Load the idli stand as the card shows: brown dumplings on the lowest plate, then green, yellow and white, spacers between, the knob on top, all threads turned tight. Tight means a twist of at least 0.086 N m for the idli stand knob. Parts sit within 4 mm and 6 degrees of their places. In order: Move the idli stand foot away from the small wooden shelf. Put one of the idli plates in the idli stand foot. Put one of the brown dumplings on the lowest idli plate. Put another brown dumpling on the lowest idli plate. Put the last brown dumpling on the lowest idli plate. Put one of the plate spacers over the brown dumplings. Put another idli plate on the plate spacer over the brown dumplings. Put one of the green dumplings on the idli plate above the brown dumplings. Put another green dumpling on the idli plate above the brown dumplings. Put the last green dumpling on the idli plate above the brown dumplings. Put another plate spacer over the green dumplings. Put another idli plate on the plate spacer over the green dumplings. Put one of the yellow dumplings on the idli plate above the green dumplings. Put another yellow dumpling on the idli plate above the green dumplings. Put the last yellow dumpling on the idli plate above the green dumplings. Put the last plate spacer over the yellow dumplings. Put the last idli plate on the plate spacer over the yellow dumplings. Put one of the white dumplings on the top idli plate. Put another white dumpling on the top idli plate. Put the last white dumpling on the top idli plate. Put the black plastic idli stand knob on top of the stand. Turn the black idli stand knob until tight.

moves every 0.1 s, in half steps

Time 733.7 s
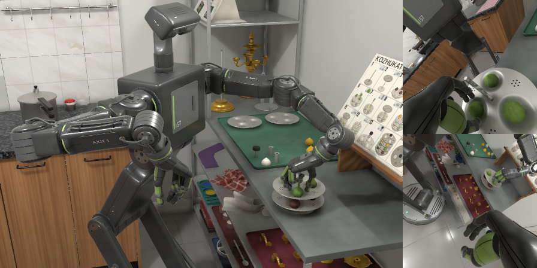C521 R475636503484597484570522568018t515531624i523563626m506563625r490540566l479539560e396597504 L574669576497600501596503473039t515480624i524426626m506426625r490460565l479461558e570604631

L497496508
Lr500500501
hold
hold
L499488503
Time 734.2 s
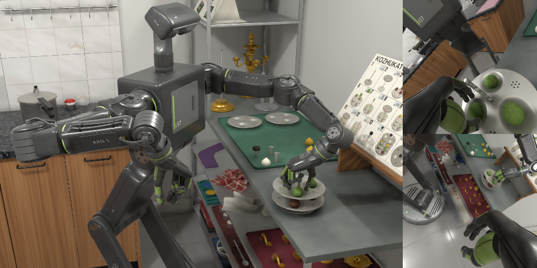C521 R475636503484597484570522568018t515531624i523563626m506563625r490540566l479539560e396597504 L574669576497600501596503473039t515480624i524426626m506426625r490460566l479461560e571604632

L499476503
L499462503
L499456503
L499460503
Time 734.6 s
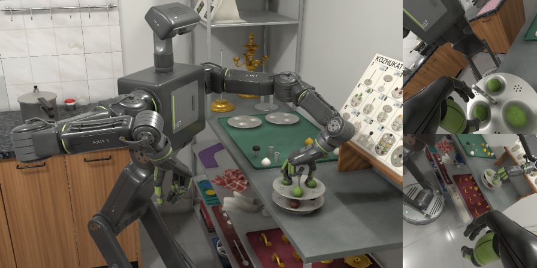C521 R475636503484597484570522568018t515531624i523563626m506563625r490540566l479539560e396597504 L574662576497600501596503473039t515480624i524426626m506426625r490460566l479461560e571600633

L499470503
L499484503
hold
hold
hold
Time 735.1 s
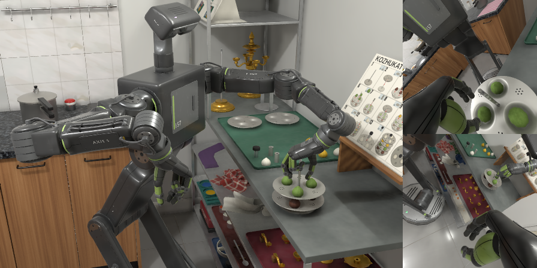C521 R475636503484597484570522568018t515531624i523563626m506563625r490540566l479539560e396597504 L574658576497600501596503473039t515480624i524426626m506426625r490460566l479461560e571599633

B497495494
B493487483
B487478470
B481469459
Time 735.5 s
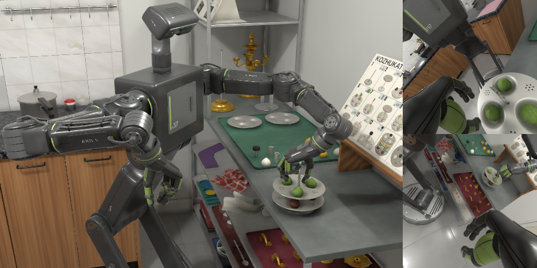C521 R469636502483597484572523566018t515531624i523563626m506563625r490540566l479539560e385597505 L570659571497600501595503470039t515480624i524426626m506426625r490460566l479461560e567599625

B475461448
B471455440
B468451434
B466448429
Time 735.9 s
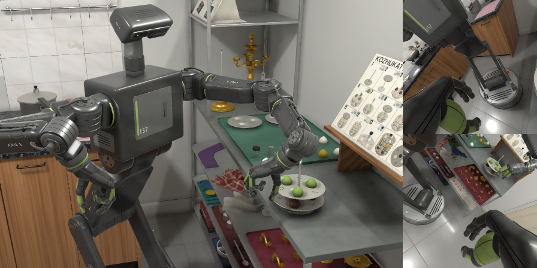C521 R424637492481597488583522552018t515531624i523563626m506563625r490540566l479539560e346597510 L536658541498600502588503453039t515480624i524426626m506426625r490460566l479461560e546598598

B464447426
B464446425
B465447427
B467449431
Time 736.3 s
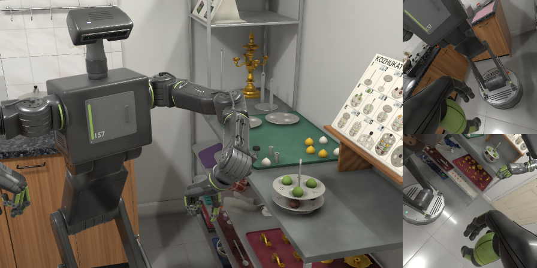C521 R371637492479598493592522532018t515531624i523563626m506563625r490540566l479539560e300597527 L492658515498600502576503435039t515480624i524426626m506426625r490460566l479461560e514599568

B470454438
B474460446
B479467455
B485475466
